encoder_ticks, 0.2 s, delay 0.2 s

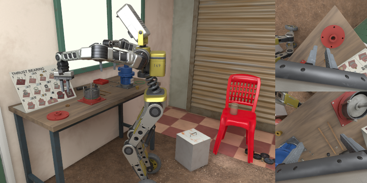R joints 100 47 -86 125 -78 95 -53, 342 -151 219, 0 0 -100, 76 66 0, 110. L joints 115 50 -122 83 -72 80 -63, 500 330 182, 0 0 -100, 100 1 0, 24. Torso joints 403. Base. Camera -91 1579 591, 10 -95 -31, -99 -11 0
3186,2585,1070,3465,1159,3133,1447,110,3361,2621,656,2993,1224,2963,1332,24,403,0,0,2048

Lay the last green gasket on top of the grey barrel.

3224,2821,1135,3580,1244,3208,1368,110,3361,2621,655,2993,1224,2963,1332,24,403,0,0,2048
